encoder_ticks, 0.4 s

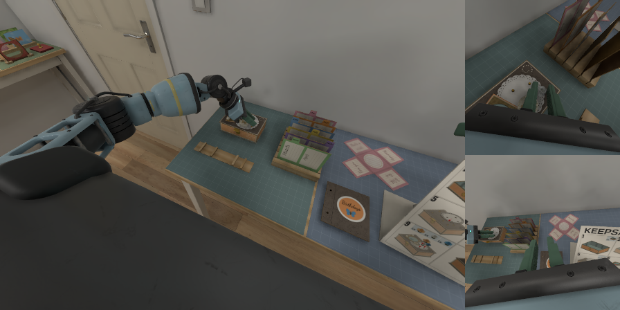R joints 87 48 -30 136 -123 104 50, 485 -234 356, 76 14 -64, 17 -99 -1, 20. L joints 92 37 -74 71 -82 50 -39, 665 171 88, 33 -59 -73, -87 -49 0, 19. Torso joints 434. Base. Head 25 53. Camera 167 31 534, 55 25 -80, 42 -91 0
3042,2592,1706,3590,653,3236,2621,20,3091,2473,1206,2856,1115,2621,1609,19,434,0,0,2048,2328,2648

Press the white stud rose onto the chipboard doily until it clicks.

3042,2593,1706,3590,654,3236,2621,20,3083,2471,1207,2852,1114,2613,1604,1,434,0,0,2048,2327,2648
